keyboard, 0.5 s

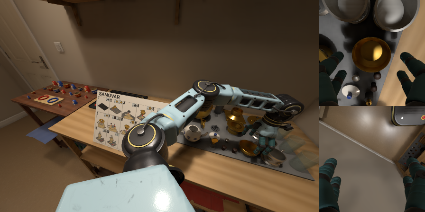R 371 251 -497, 0 100 0, -21 0 98, 112, tips 19 -66 131, 19 66 131, -19 66 131, -19 -66 131. L 462 449 319, 0 100 0, -14 0 -99, 94, tips 19 55 131, 19 -55 131, -19 -55 131, -19 55 131. Base. Head 78 36. Camera 1336, 0 59 81, 100 0 0

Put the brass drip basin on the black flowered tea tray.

L> f16 w1 x1
